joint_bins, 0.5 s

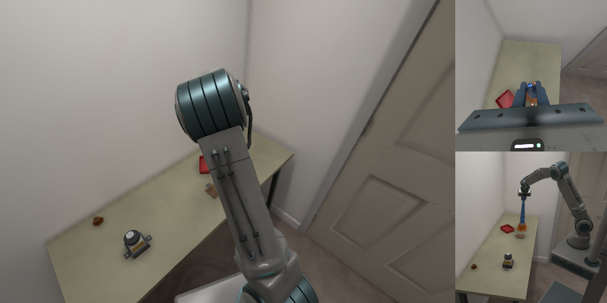R joints -22 30 -36 95 -13 33 54, 662 -136 314, 38 -45 -81, -76 -65 0, 18. Torso joints 530. Base. Camera 2 124 788, 71 -23 -67, -31 -95 0

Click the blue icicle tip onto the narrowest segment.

128 125 128 126 128 132 126 1 128 128 128 128
